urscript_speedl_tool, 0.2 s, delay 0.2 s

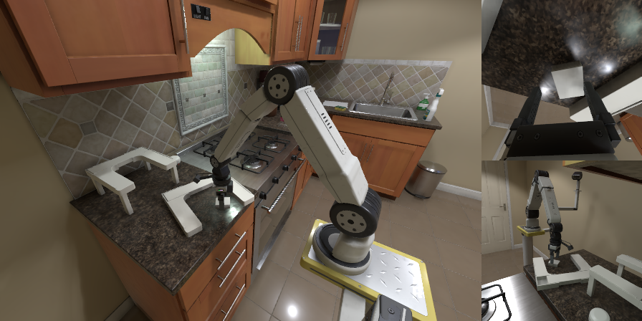R -71 522 578, 0 100 0, 3 0 100, 68. Camera 557, 0 50 86, 100 0 0

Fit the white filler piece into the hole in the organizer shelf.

speedl(in_tool([0.004, 0.030, -0.005, -0.02, 0.00, -0.14]), a=5)
rq_move(0)
